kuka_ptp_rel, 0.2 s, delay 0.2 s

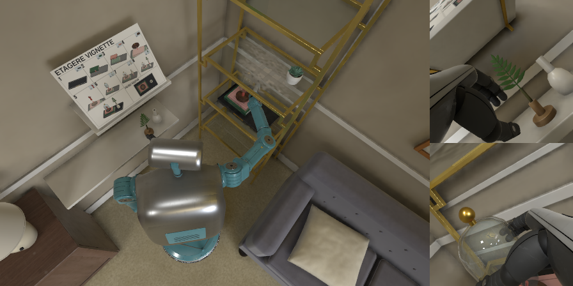R joints 69 54 -54 61 22 -19 128, 767 -498 939, 85 41 -33, 44 -90 0, 83, tips 15 -3 125, 21 97 126, 4 94 125. L joints 13 8 -55 131 -80 -91 56, 442 145 885, 65 37 -66, -57 -34 -75, 42, tips 15 -18 125, 21 -75 126, 4 -76 125. Torso joints 208. Base. Camera -242 -48 2169, 43 -12 -89, -16 -99 5

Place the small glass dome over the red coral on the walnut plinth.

R: PTP_REL {A1 -2.03, A2 -1.54, A3 2.11, A4 -1.89, A5 -2.56, A6 1.64, A7 0.62}
R: GRIP(68.2)
L: GRIP(42.5)
